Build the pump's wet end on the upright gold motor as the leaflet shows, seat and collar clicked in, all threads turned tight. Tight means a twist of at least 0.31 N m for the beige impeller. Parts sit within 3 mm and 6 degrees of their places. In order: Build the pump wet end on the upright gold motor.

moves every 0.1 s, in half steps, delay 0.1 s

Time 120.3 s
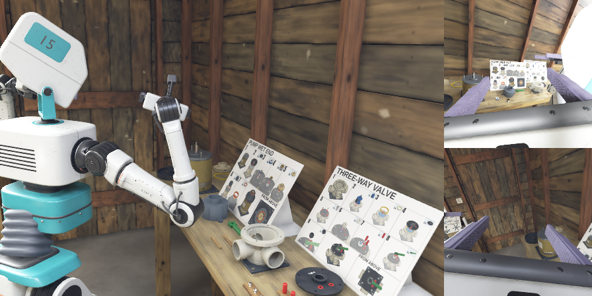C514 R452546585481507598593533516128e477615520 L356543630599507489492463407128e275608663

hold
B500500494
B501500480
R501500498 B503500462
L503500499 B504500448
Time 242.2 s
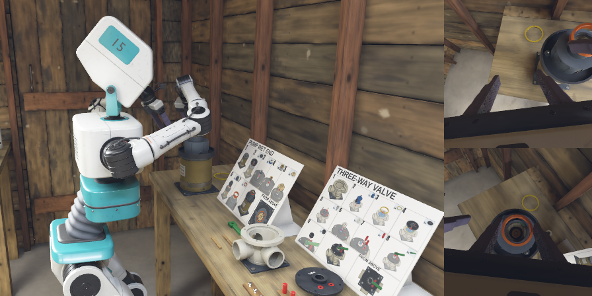C514 R475592693517584552595500468070e483562589 L439598712540586532563500422082e355575725

R500512498
R500512500
R500510500
R502510500
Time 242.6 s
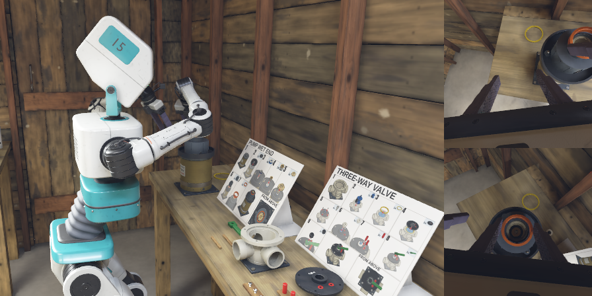C514 R475595692517584552595500468070e484563589 L439598712540586532563500422082e355575725

R500514500
R500512500
R500510500
R500510500
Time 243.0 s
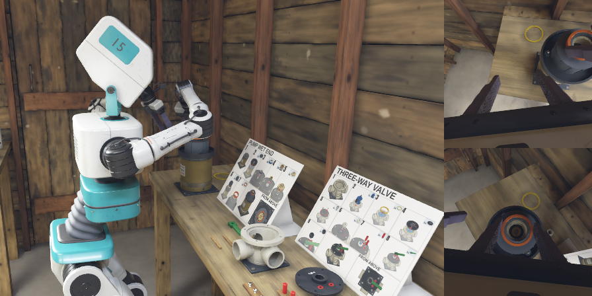C514 R475597692517584552595500468070e484564589 L439598712540586532563500422082e355575725

R500512500
R500512500
R500512500
R500516500
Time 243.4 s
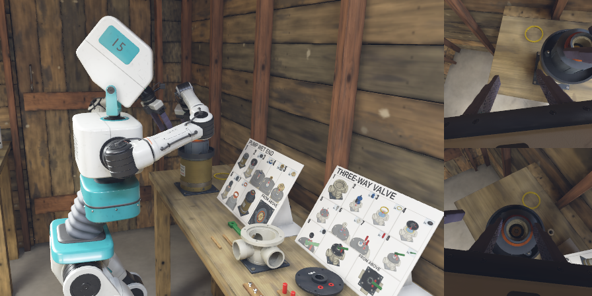C514 R475599692517583552595500468070e485565588 L439598712540586532563500422082e355575725

R500520500
R500524500
R500530500
R500534500
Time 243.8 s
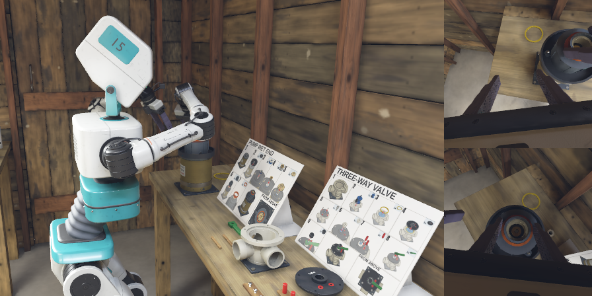C514 R475600692518583554595500468070e485566588 L439598712540586532563500422082e355575725

R500538500
R500542500 L502502502500500500500
R500542500
R500544500
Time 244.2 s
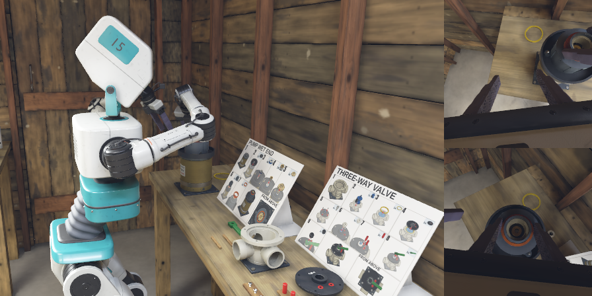C514 R475600692518582555595500469070e486567587 L439598712541585532563500422082e355575725

R502502502500500500500
hold
hold
hold
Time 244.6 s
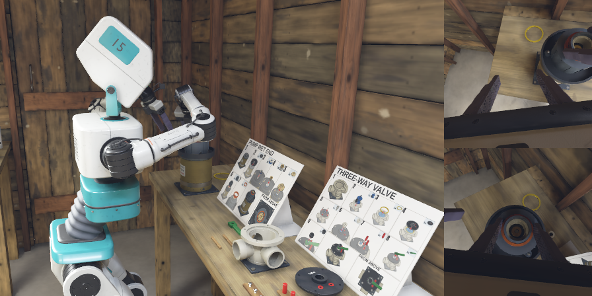C514 R475600693517582555595500470070e486567587 L439598712541586532563500422082e355576725

R502502502 L500502500
hold
R502502502500500500520
hold
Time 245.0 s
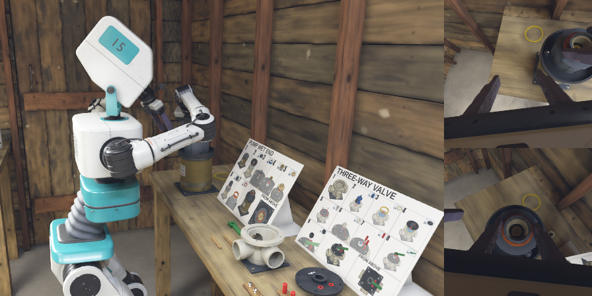C514 R475600693517582555595500470070e486566587 L439598712541585532563500422082e355575725

hold
hold
hold
hold
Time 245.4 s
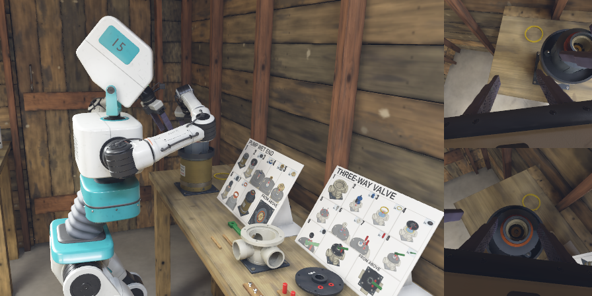C514 R476600693517582555595500470090e486566587 L439598712541585532563500422082e355575725

hold
R498484496
R497458488
R496448459
R496460427
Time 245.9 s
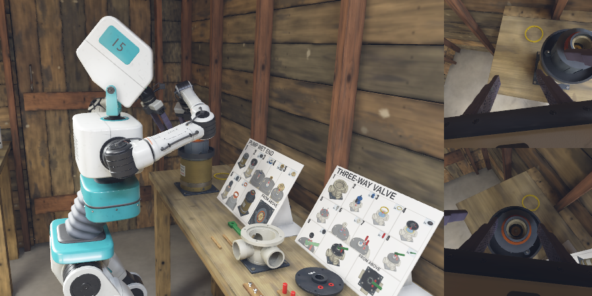C514 R475593689518582555595500470090e487563584 L439598712541586532563500422082e355575725

R494474407
R492482403
R492488403
R492492403
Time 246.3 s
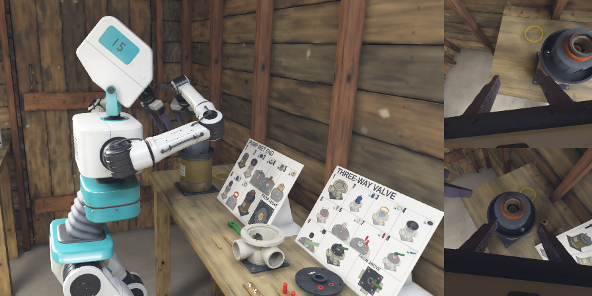C514 R474589668518581556595500469090e495562569 L439598712541586532563500422082e355576724

R494496411
R494500423
R495506439
R495510455
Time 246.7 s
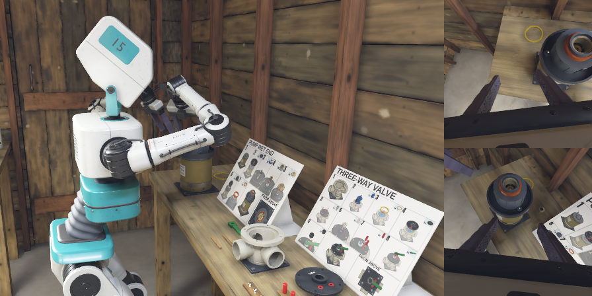C514 R473589651518581556595500469090e499563556 L439598712541586532563500422082e355576724

R497508474
R499504488
hold
hold
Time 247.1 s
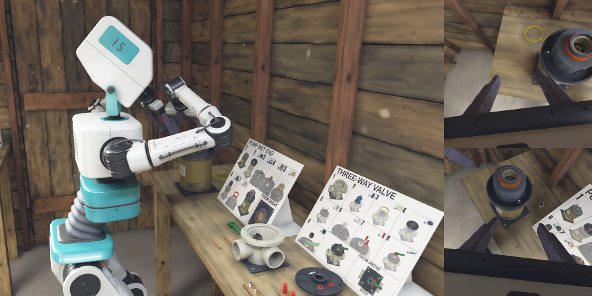C514 R472590648518582555595500470090e500563554 L439598712541586532563500422082e355575724

hold
hold
hold
hold
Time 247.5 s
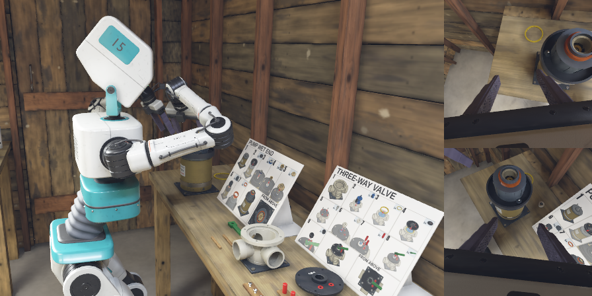C514 R472590648518582555595500470090e500563554 L439598712541586532563500422082e355575725

hold
hold
hold
hold
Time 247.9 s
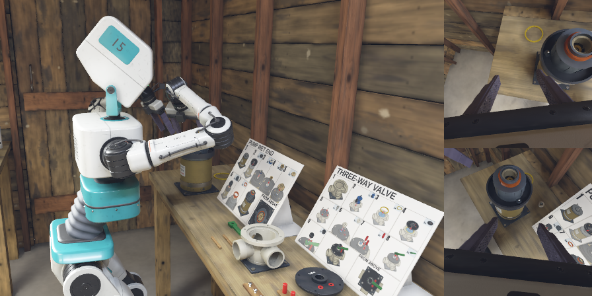C514 R472590648518582555595500470090e500563554 L439598712541586532563500422082e355575725

done
